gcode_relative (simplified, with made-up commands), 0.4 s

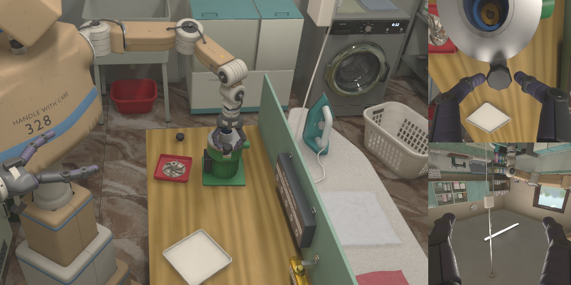R 364 -211 619, 23 97 -7, -97 24 4, 126, tips 0 -74 146, 0 74 147. L 435 437 204, 0 0 -100, 91 40 0, 42, tips 0 30 146, 0 -29 146. Base. Camera 926 -703 1226, -34 70 -63, 88 47 5

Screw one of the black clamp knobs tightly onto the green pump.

T2 G91 G1 X0.1 Y-0.1 Z0.2 A0.1 B0.0 C47.6 S41.8
